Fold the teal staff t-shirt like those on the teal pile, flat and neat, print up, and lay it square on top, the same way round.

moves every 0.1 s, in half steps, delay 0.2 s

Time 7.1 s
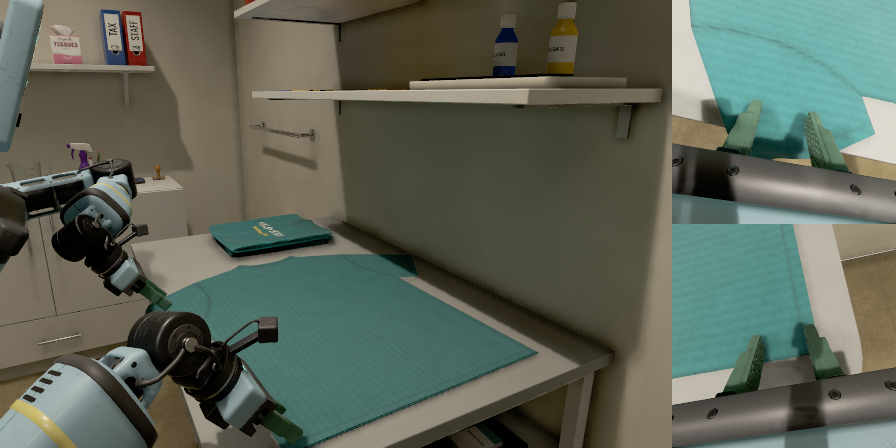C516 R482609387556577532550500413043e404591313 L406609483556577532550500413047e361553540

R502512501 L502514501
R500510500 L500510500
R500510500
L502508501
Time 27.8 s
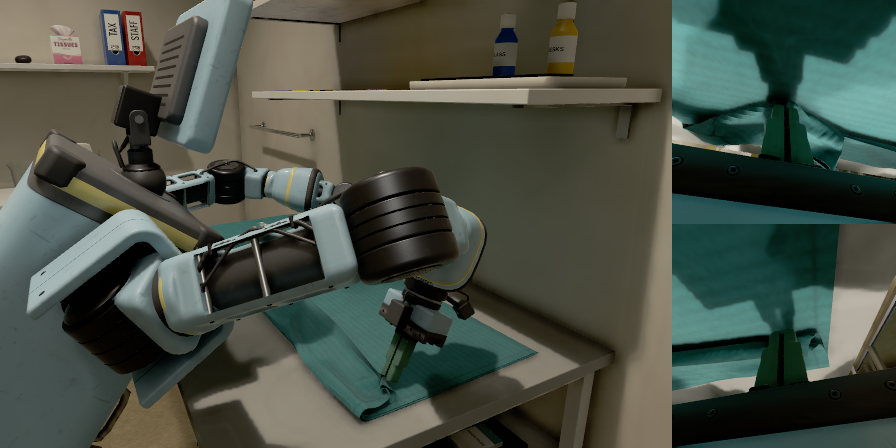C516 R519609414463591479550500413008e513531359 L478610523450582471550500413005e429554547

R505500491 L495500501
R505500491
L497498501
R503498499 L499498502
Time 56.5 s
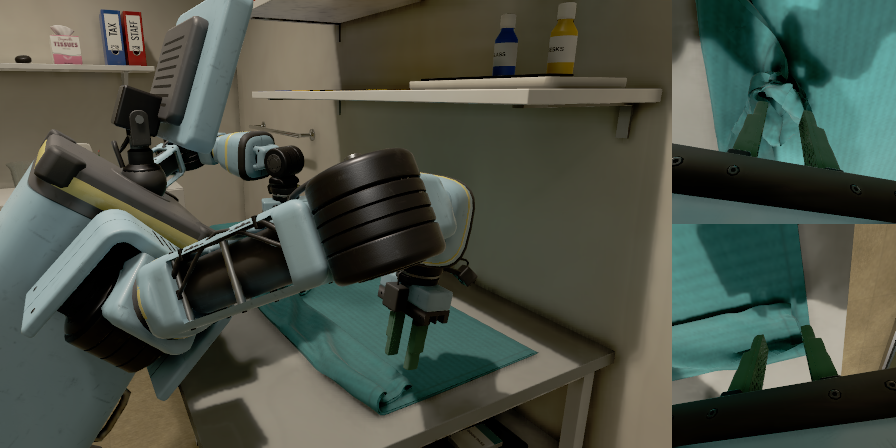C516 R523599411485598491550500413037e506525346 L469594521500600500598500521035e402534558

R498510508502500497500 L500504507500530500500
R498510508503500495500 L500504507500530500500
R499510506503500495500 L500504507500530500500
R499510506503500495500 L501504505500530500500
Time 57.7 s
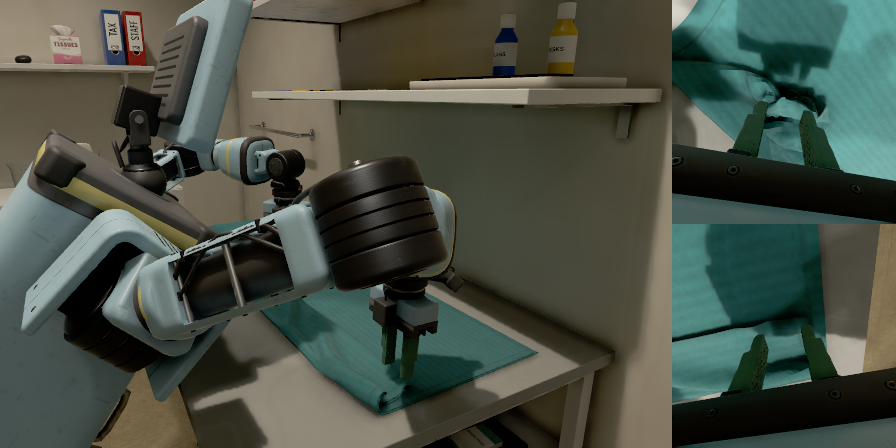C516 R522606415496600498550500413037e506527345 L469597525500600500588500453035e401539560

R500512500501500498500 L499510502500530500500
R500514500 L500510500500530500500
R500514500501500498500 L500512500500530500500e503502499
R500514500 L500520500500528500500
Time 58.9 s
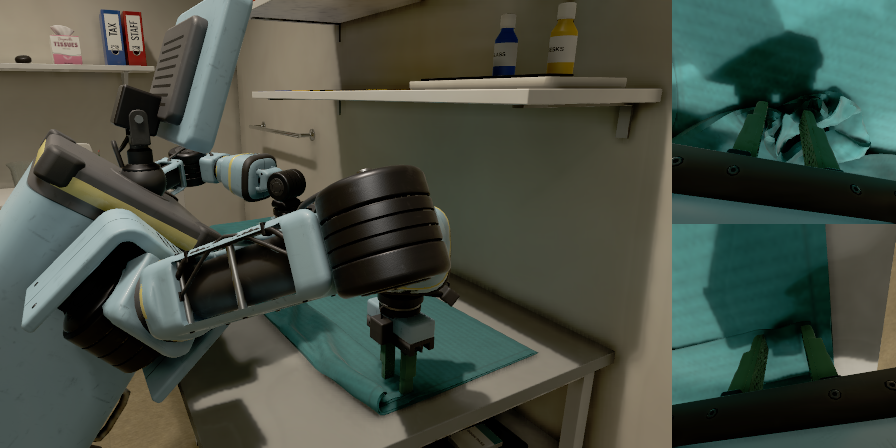C516 R523612415500600500550500413037e507528346 L469609525500600500550500413035e402547562

hold
hold
R500506500502500501497 L503498502500500500497
R499506502
R499506502500500500497 L503498502500500500497
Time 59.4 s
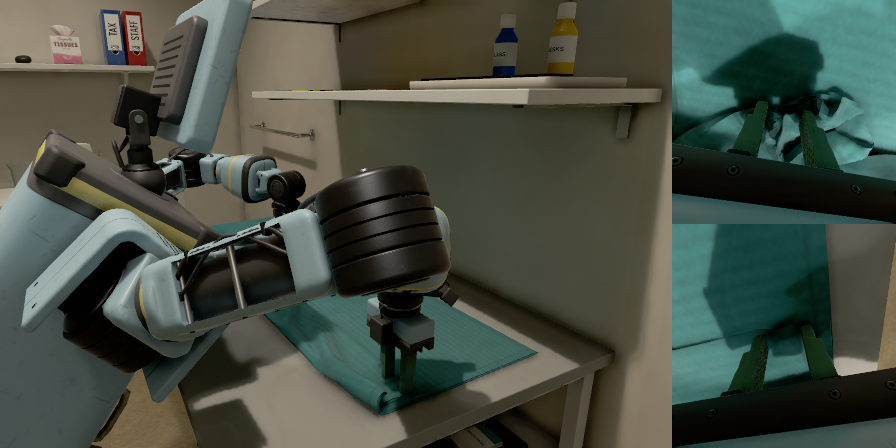C516 R523612415500600499550500413037e507528346 L469609525500600500549500413035e402547562

R498506503500500500497 L503500502
L503500502500500500497
R496506502500500500497
L500500500500500500497
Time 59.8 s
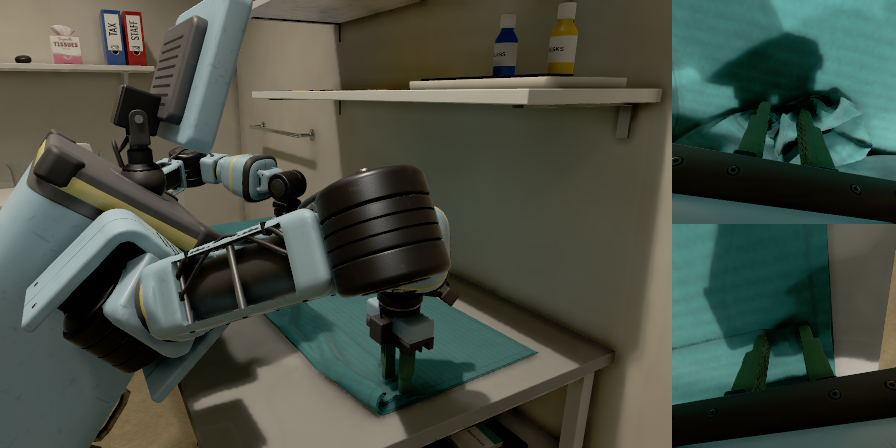C516 R523612416500600500550500413032e507528346 L470609526500600500549500413029e402547562

R498506503502500501497
L500500500500500500497
R499506502500500500497
L502500501500500500497
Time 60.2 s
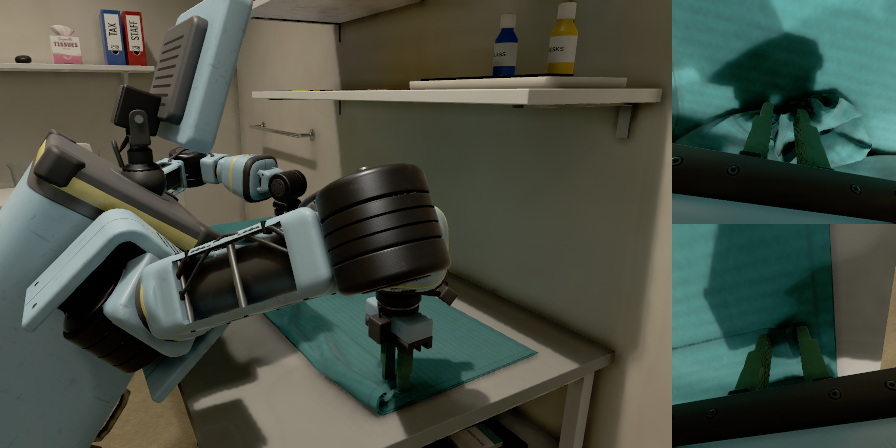C516 R522612416500600500550500413028e508528346 L470609526500600500549500413023e402547561

R497506501499500502497
L500500500500500500497
R500506500502500501497
L500500500500500500497
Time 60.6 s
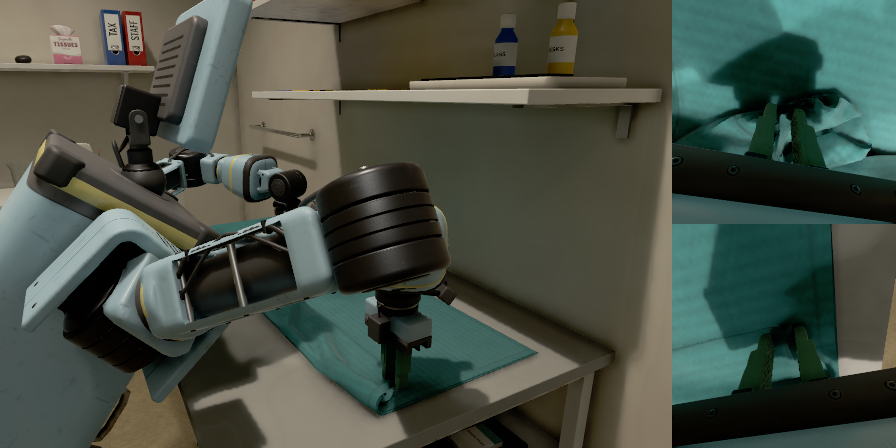C516 R522612416500600500550500413023e508528347 L470609526500600500549500413017e402547561

R500506500500500500497
L502502501500500500497
R498506499500500500497
L500500500500500500497
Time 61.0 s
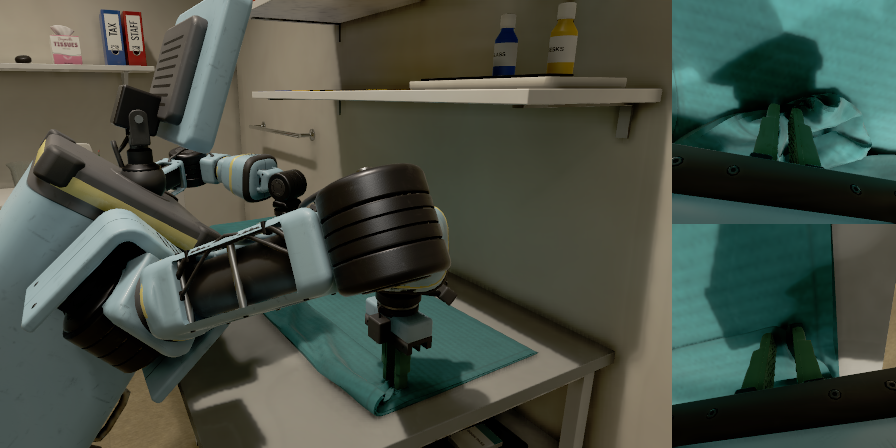C516 R522612416500600500549500413019e508528346 L470609526500600500549500413011e402547562

R500506500499500502491
R500504500499500502491
R499504502
hold
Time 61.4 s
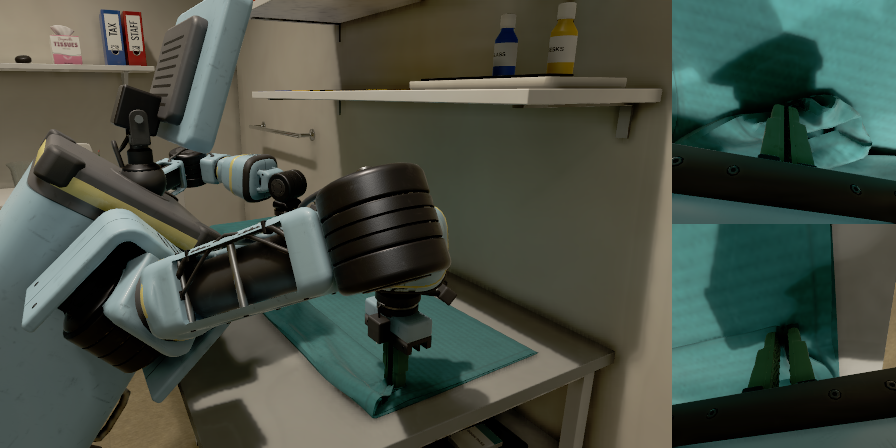C516 R522612416500600500549500413008e508528347 L470609526500600500549500413003e402547562

R496504502 L500500500500500500490
hold
hold
hold
hold
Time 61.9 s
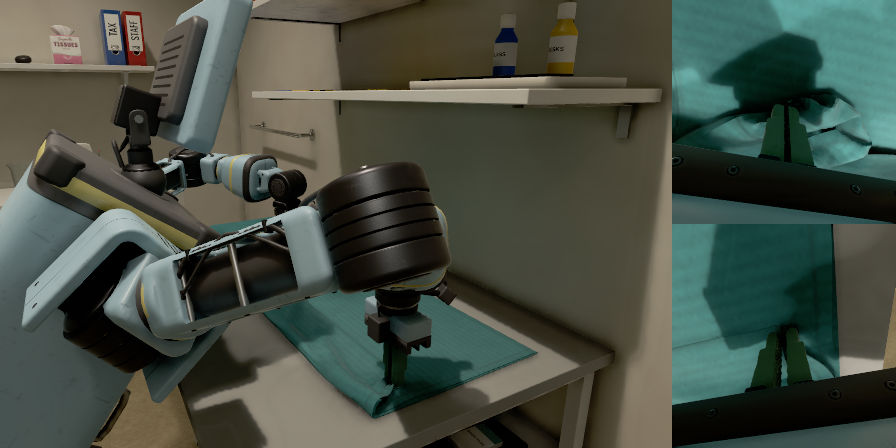C516 R522612417500600500549500413008e508528347 L470609526500600500549500413003e402547562

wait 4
R497502501 L500494500
R498496499 L500486500
R496490495 L497476498
R494486494500500500495 L495468497e495480497
R494482494 L493462496
R495482493 L491458495
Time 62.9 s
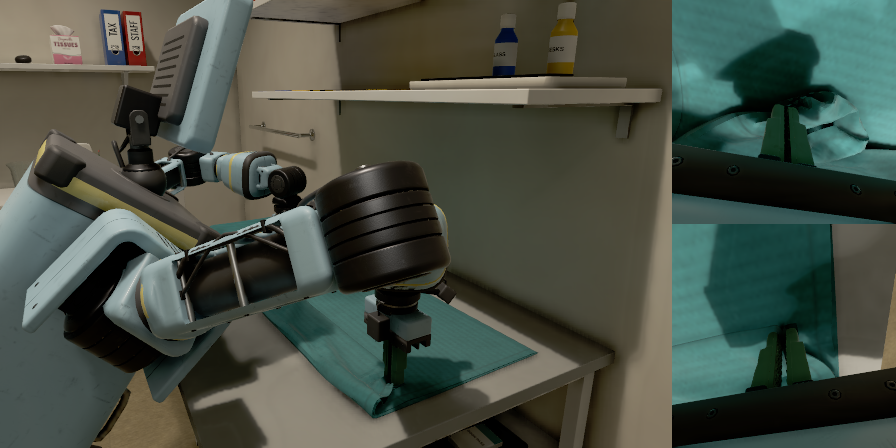C516 R521611416500600500549500413007e507528346 L470606526500600500549500413003e401546561

R493482492 L491458495
R491482492 L491460492
R491482492 L489460491
R491482492 L486460492
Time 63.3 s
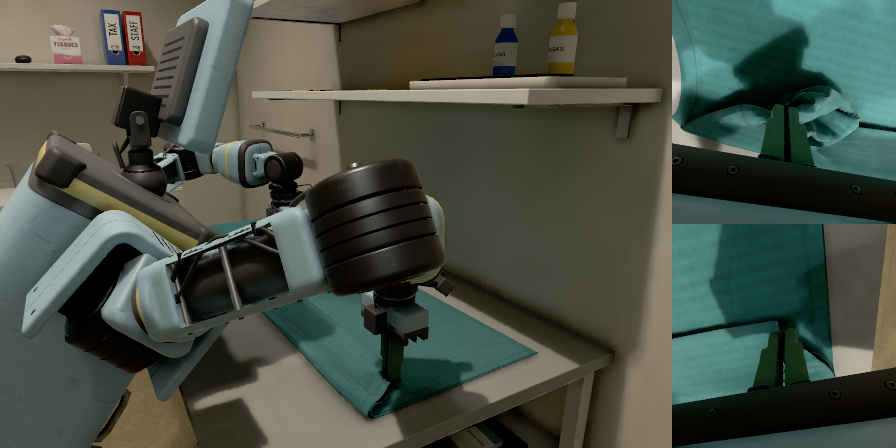C516 R520607415500600500549500413004e505527343 L468597525501600500549500413003e400541561

R489484491 L484462491
R487484490 L485462489e491476495
R487486490 L484462488
R488486489 L482462487
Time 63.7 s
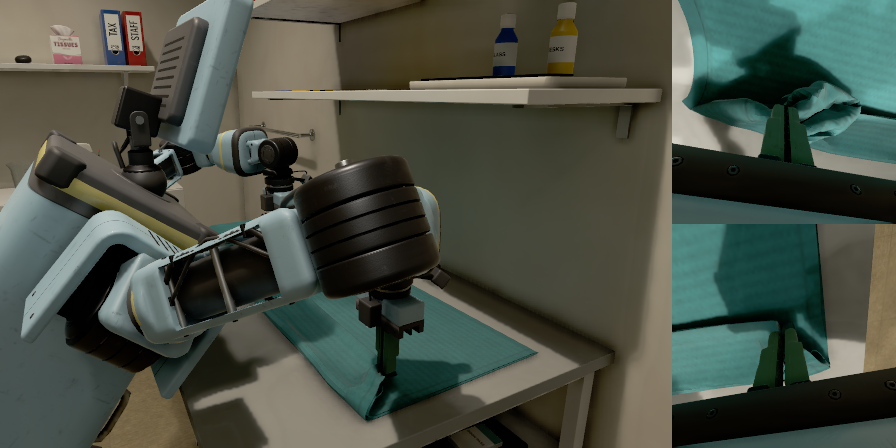C516 R518604413500600500549500413004e503526341 L465588523501600500549500413003e398538561

R487488490 L482466487
R487490490 L484470488
R491492492 L486478492
R493494496 L490484494
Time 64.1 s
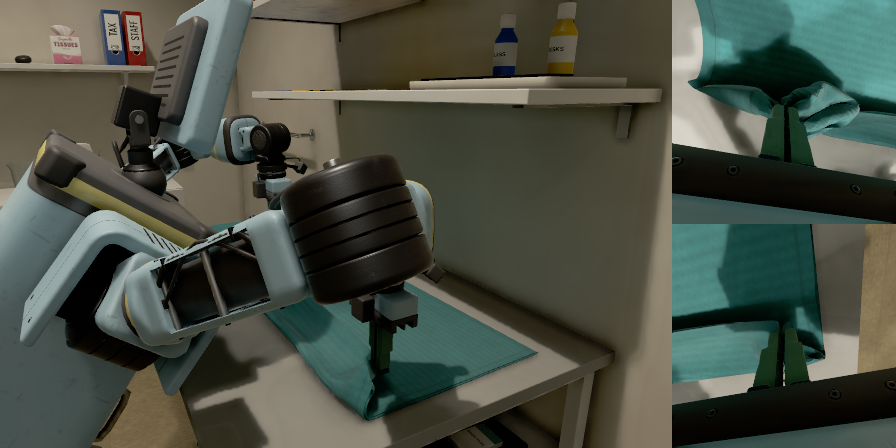C516 R514600410500600500549500413004e501525337 L461579520501600500549500413003e395533560

hold
R498498499
hold
hold
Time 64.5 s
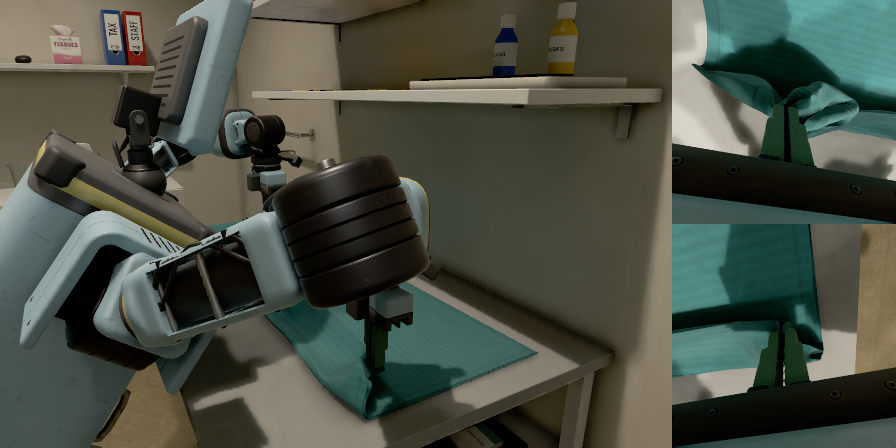C516 R513599410500600500549500413004e501525336 L459576519501600500549500413003e395532559

hold
L500500500
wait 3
R496498500 L490502501
R491494499 L480504502
R488488500 L470506504
R486486501 L463510504
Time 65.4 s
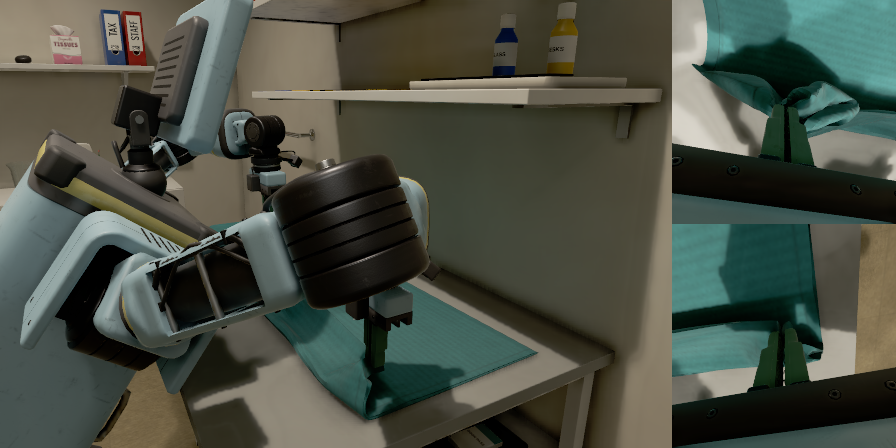C516 R513599409500600500549500413004e500525336 L458577519500600500549500413003e394532560

R485488503 L458516508e468528516
R486490504 L458518513e465532517
R490494506 L464522514
R493498508 L471524514
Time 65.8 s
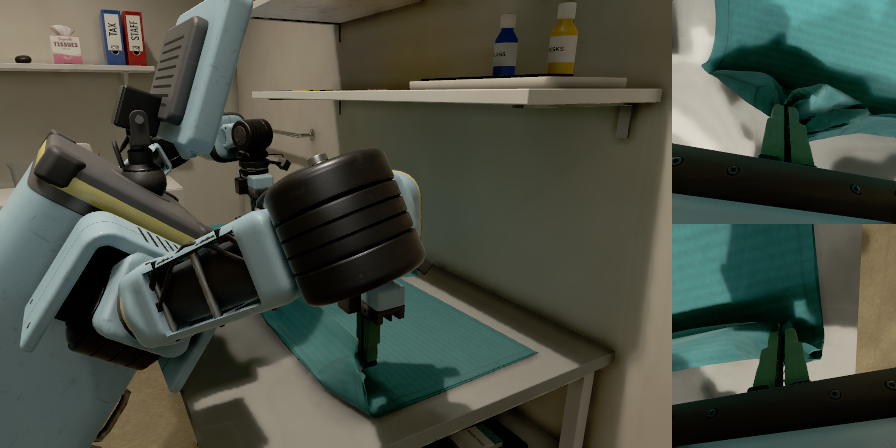C516 R510596409500600500549500413004e499524335 L451579520501600500549500413003e388536562

R498506511 L480526514
R505512512 L488528516
R509516512 L498532520
R511520513 L505536524
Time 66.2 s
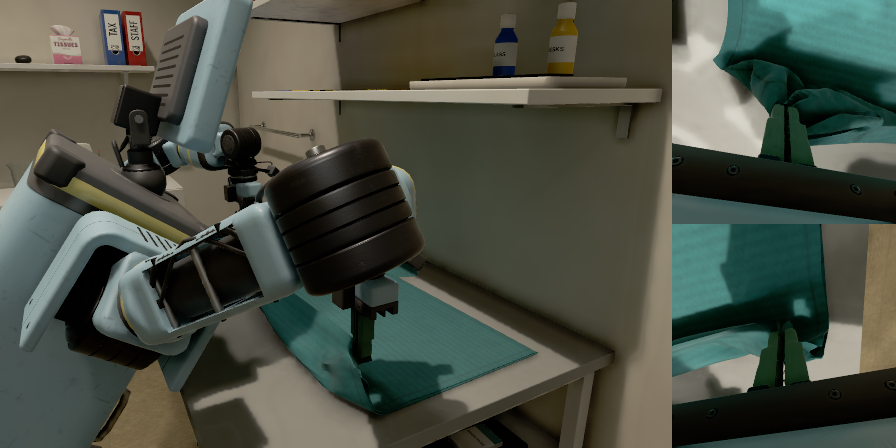C516 R508596411500600500549500413004e500522337 L444584523501600500549500413003e381541565

R511520513e514510515 L514538524
R512518511e513510510 L518540524
R513516510 L520538521
R511516509 L521536519
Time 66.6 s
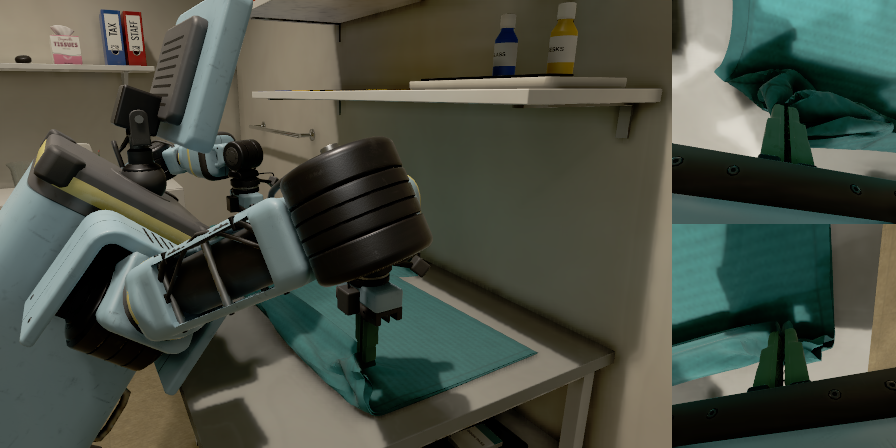C516 R510600414500600499549500413004e502523341 L445592528500600500549499413003e379545566

R511516509 L521536519
R511514509 L520534518
R511512509 L519530515
R509512505 L518526513
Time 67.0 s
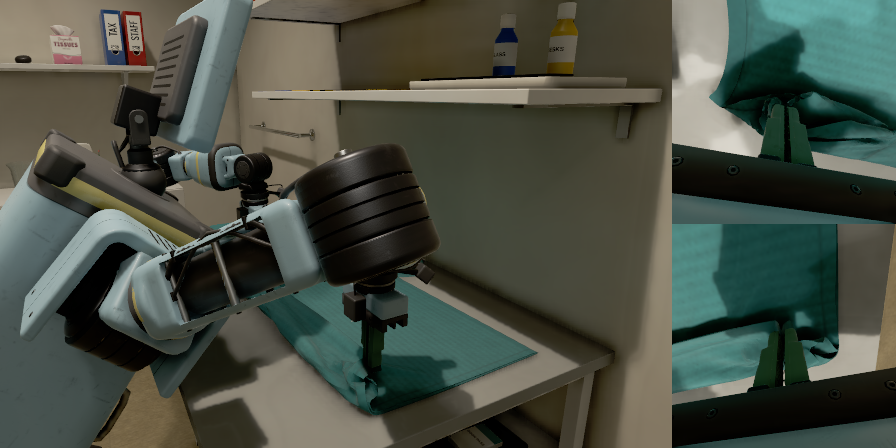C516 R513604416500600500549500413004e504524344 L449600532500600500549500413003e381549567

R507510504 L514518508e511496497
R505506503 L509512505e505494499
L504506505e505500499
Le503502499
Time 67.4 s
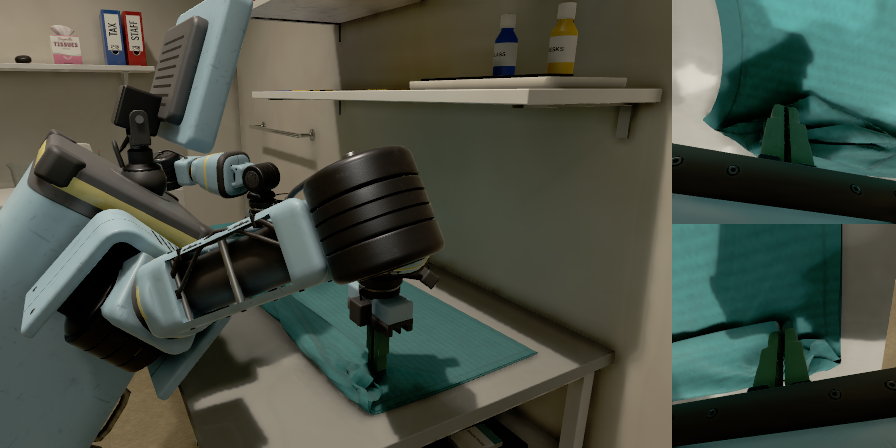C516 R515606418500600500549500413004e506525346 L453606535500600500549500413003e383550566

L500500500
hold
hold
hold
R503500495 L497494494
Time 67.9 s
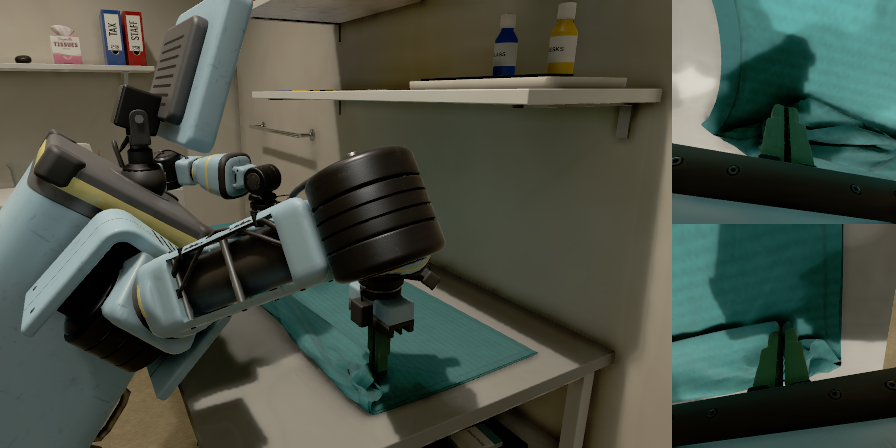C516 R515606418500600500549500413004e506525346 L454607535500600500549500413003e383550566

R506500490 L494486487
R510500487 L493476480
R511500485 L492472474
R511500485 L493470473
R511500485 L497468473
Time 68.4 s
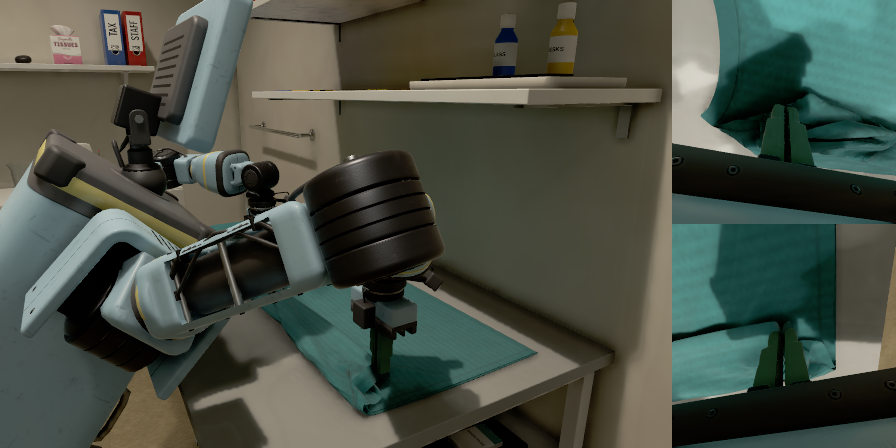C516 R516606416500600500549500413005e505526344 L453604533501600500549499413003e383549566

R512504491 L502466473
R512508495 L504468477
R514512499 L510468478
R516514500 L512468479
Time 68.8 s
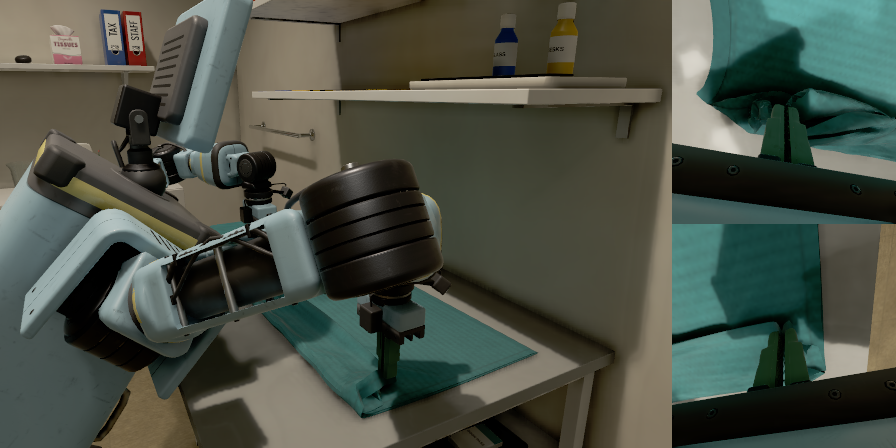C516 R519607413500600500549500413005e505527342 L452597527500600500549500413003e386546565

R513514501 L511474481
R508512502 L508482486
R503506502 L504490493
R502502501
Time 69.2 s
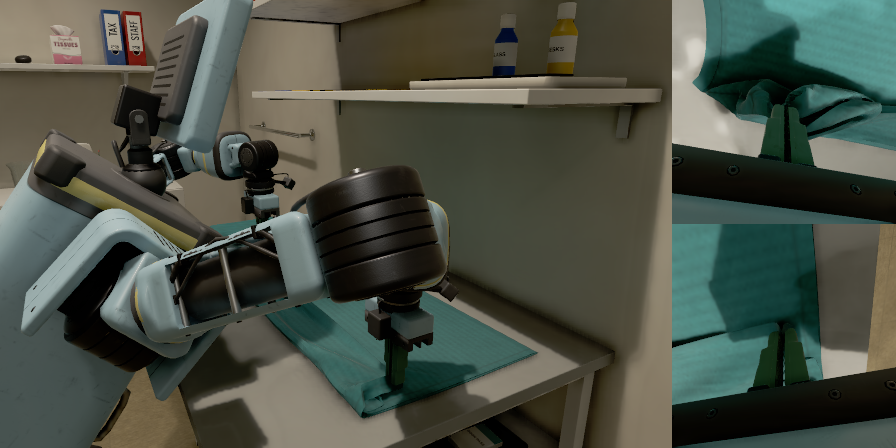C516 R522610413500600500549500413005e506528343 L454590522500600500549500413003e390542564

hold
hold
hold
hold
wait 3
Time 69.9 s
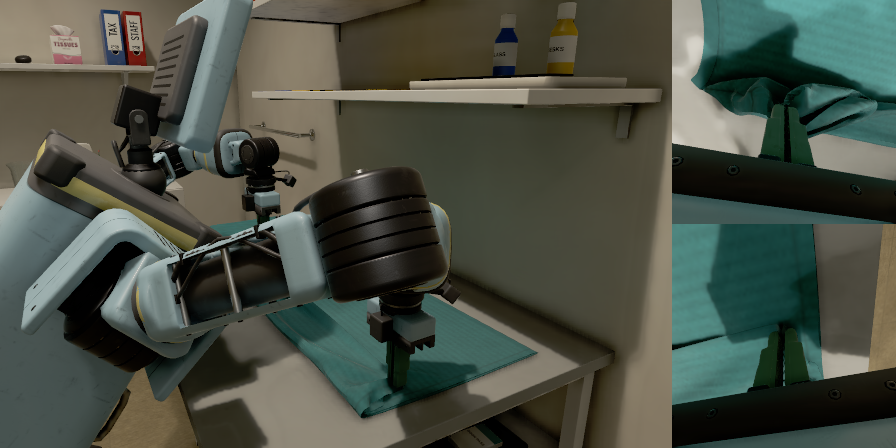C516 R522610413500600500549500413005e506528343 L455589521500600500549500413003e391542564

hold
R500500500500500500535
hold
hold
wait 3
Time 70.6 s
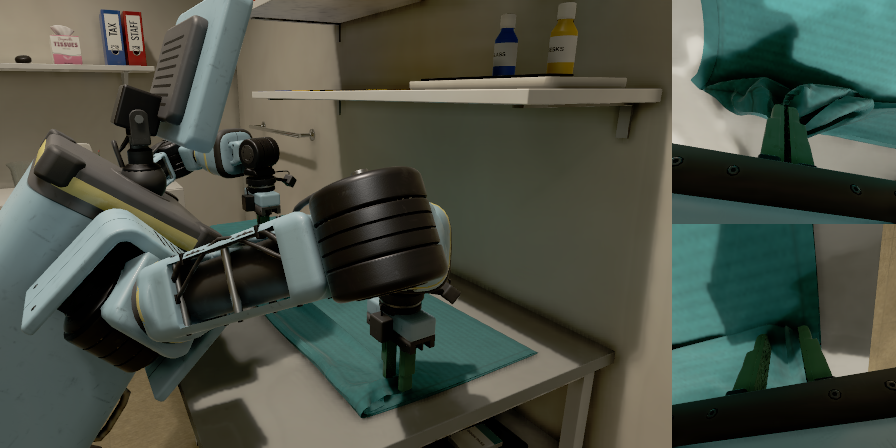C516 R522610413500600500549500413038e506528343 L455589521500600500549500413003e391542564

hold
R502494497
R507486492501500498500
R504472493502500497500
R499454495503500495500
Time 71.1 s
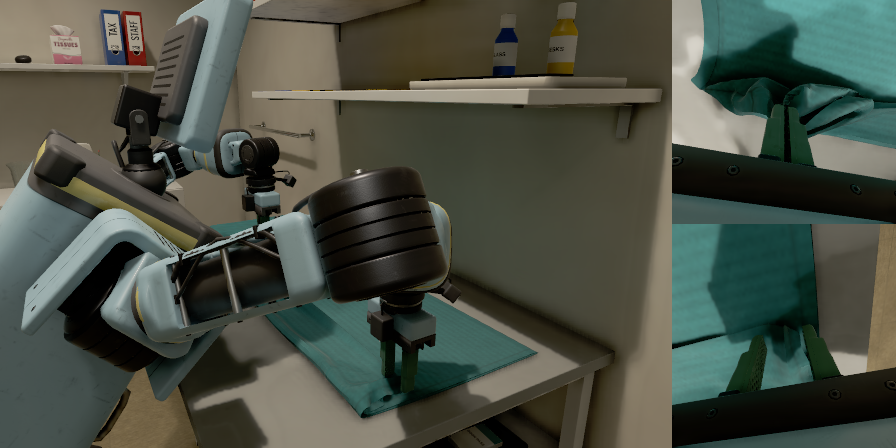C516 R523609413500600500549500413040e506528343 L455589521500600500549500413003e391542564

R493444496504500493500
R491442495505500491500
R487446495506500490500
R481448494508500486500
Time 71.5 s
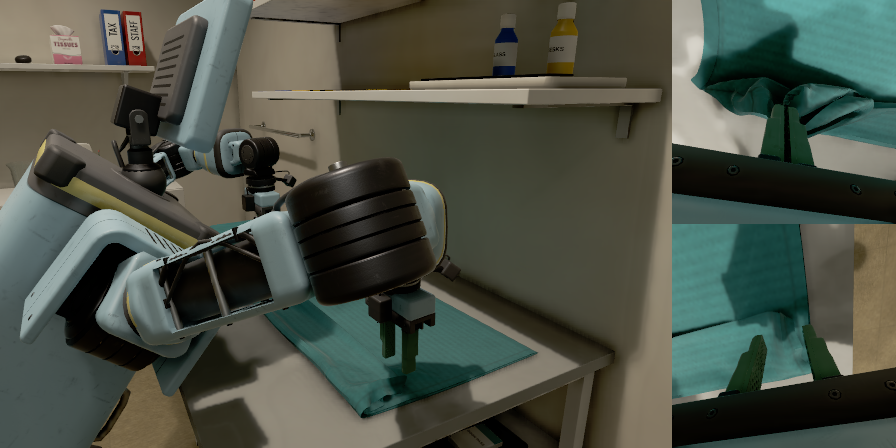C516 R522599412505600503549500413040e502526338 L455589521500600500549500413003e391542564

R473452494509500484500
R469454494508500486500
R472462493507500488500
R477472496505500491500e487506479
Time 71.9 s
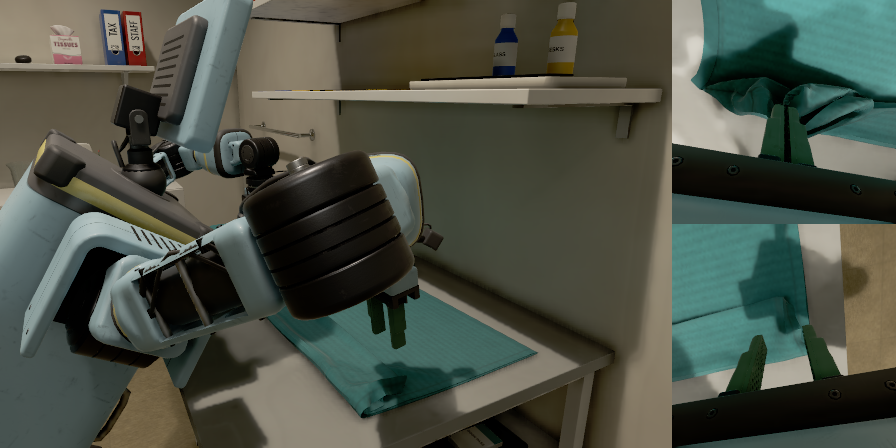C516 R517588410515598509549500413040e497524331 L455589521500600500549500413003e391542564

R488486498503500495500
R496496500
hold
hold
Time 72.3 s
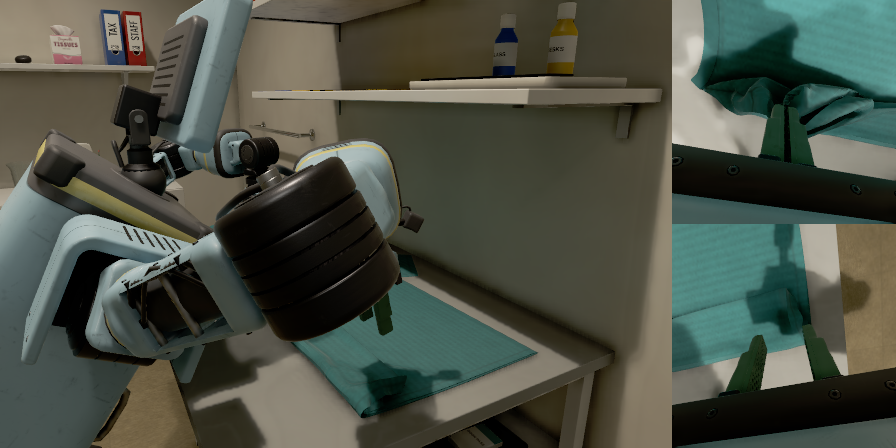C516 R513583409521597512549500413040e493525326 L455589521500600500549500413003e391542564

hold
R501500498
R502500497
R504500493501502503500
R506500490502502504500e493506489
R506498485504502505500e488508481
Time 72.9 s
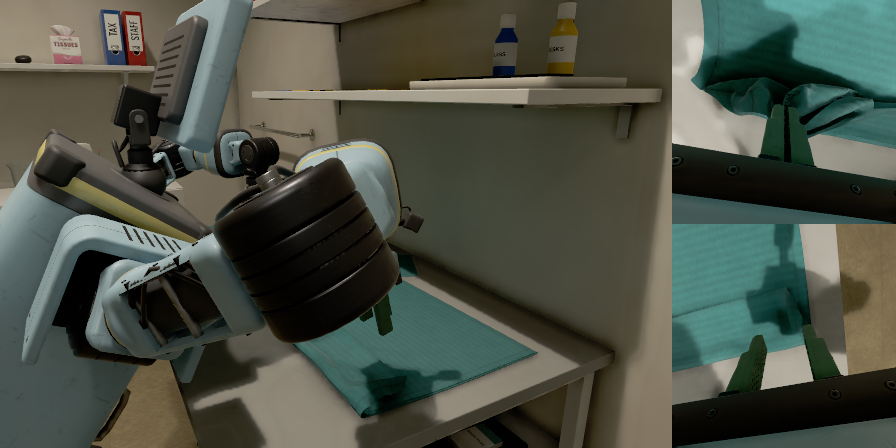C516 R513583409521597512549500413040e493525326 L455589521500600500549500413003e391542564

R507498483506502506500e487512479
R509500480508502507500e486518476
R508502477507502508500e485522473
R508502477508502509500e486528469
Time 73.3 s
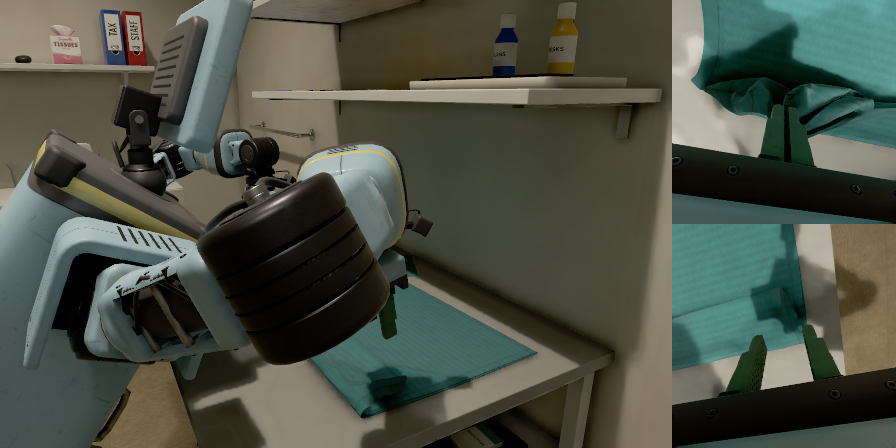C516 R515583406518597515548505412040e491527322 L455589521500600500549500413003e391542564

R508504477512502511500e484534468
R507506476514500512500e482538467
R505508480517498514500e484544468
R504510484520498514500e485548470
